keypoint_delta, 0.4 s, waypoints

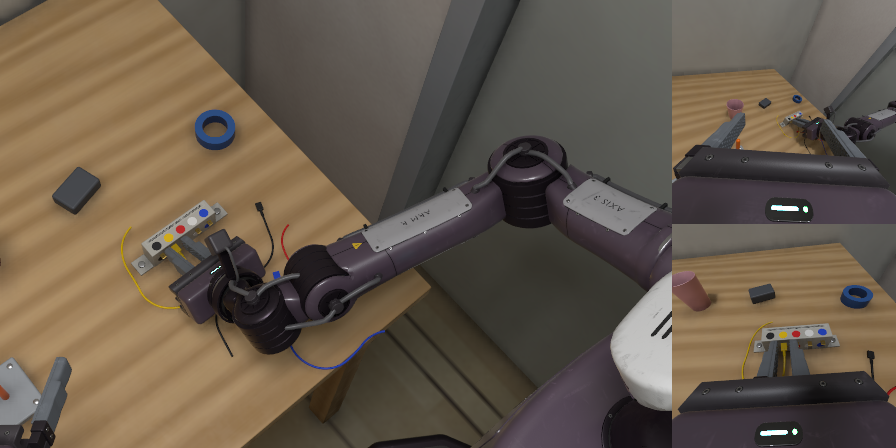R -101 1076 466, -56 54 63, 74 0 67, 16. L -239 830 223, 10 37 92, 97 -23 -1, 110. Camera 1919, 9 90 43, 99 -10 0

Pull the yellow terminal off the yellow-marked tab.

R498503503512501511488501489 L500500500500500500500500500
